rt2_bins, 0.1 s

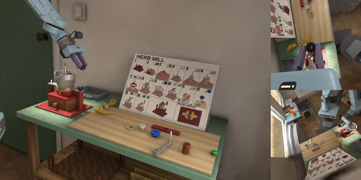R 454 294 236, 47 -44 -76, -67 -74 0, 27. Base. Camera 410 -625 429, 29 91 -30, 96 -28 7

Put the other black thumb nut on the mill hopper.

0 114 140 128 128 128 128 255 128 128 128
